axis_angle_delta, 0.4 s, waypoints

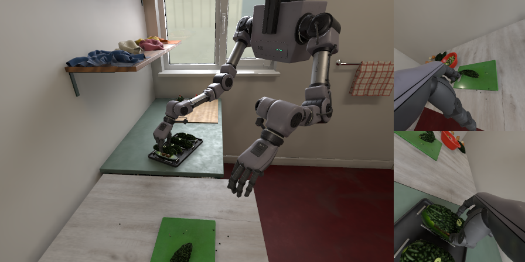R 652 -135 74, 7 -12 -99, 88 47 0, 25, tips 15 20 124, 23 75 125, 5 45 63, -12 43 55, -28 40 51. L 592 425 239, 0 0 -100, -100 0 0, 96, tips 15 12 123, 26 -105 124, 5 -106 125, -16 -106 122, -40 -102 103. Base. Camera 962 767 674, -44 -76 -47, -86 51 -3

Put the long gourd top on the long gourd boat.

right position: -0.1 0.0 -2.6; gripper: 1.0; thumb: 0.2 1.1 -0.2; index: -0.1 -1.1 -0.2; middle: 0.0 0.0 0.0; ring: 0.0 0.0 0.0; little: 0.0 0.0 0.0
left position: 0.0 0.0 0.0
base: 0.0 0.0 0.0
